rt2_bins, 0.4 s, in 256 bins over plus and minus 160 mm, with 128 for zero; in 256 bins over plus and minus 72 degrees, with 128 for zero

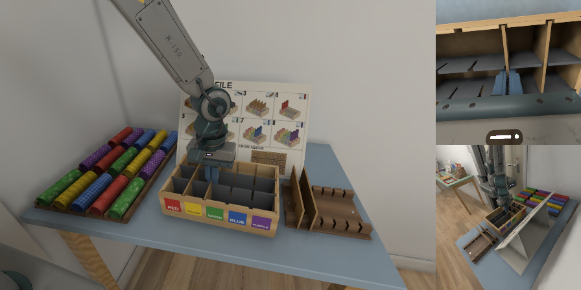R 461 -187 62, -1 0 -100, -6 100 0, 3. Camera 95 -320 427, 80 26 -54, 30 -95 -1

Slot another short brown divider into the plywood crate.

0 128 128 128 128 128 128 214
